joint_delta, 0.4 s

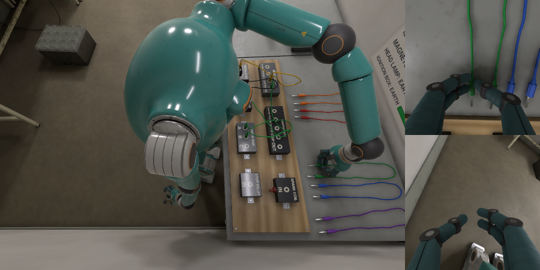R joints 21 0 124 23 90 42 21, -128 -315 360, -67 7 -74, -38 82 43, 17, tips 0 -18 145, 12 16 146, -12 16 146. L joints 117 8 -126 53 135 -56 156, 541 -62 803, 1 1 -100, 24 -97 0, 4, tips 0 10 144, 12 -10 146, -12 -13 146. Torso joints 452. Base. Camera 161 -339 1580, -14 34 -93, 96 26 -5

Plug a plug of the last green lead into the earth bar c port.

R502497502507503500495501t500500500i500500501m500500501 L560552542553524443435496t500488495i500511495m500511496 B500500500
